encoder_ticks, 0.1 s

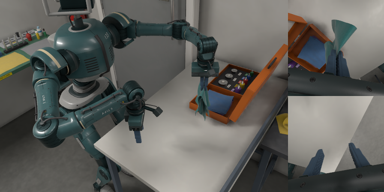R joints 78 40 -74 105 83 -100 32, 448 -158 165, 1 0 -100, 51 -86 0, 60. L joints 86 32 -76 77 84 -102 -18, 548 189 203, 0 1 -100, -88 -47 0, 3. Torso joints 374. Base. Camera 912 -644 879, -51 59 -62, 80 60 -9
2931,2502,1211,3243,2989,908,2416,60,3026,2414,1189,2926,3000,893,1845,3,374,0,0,2048

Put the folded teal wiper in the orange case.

2931,2502,1211,3243,2989,908,2416,60,3022,2410,1194,2924,2995,891,1942,5,374,0,0,2048
